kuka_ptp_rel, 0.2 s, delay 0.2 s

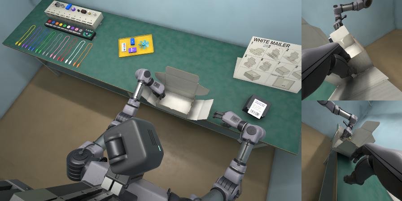R joints 25 32 85 88 -85 -64, 552 -303 78, 14 38 -91, 33 85 41, 52, tips 15 13 124, 24 80 125, 5 80 125, -11 40 66, -27 38 59. L joints 44 -2 61 50 -107 -75, 576 107 45, -13 -20 -97, 4 98 -20, 0, tips 15 -37 124, 21 -51 126, 5 -51 127, -12 -42 58, -28 -40 51. Torso joints 470. Base. Camera 170 -109 1109, 31 23 -92, 39 -92 -10

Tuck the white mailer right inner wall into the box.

R: PTP_REL {A1 -0.48, A2 -2.47, A3 4.11, A4 -1.74, A5 -0.24, A6 2.98}
R: GRIP(52.4)
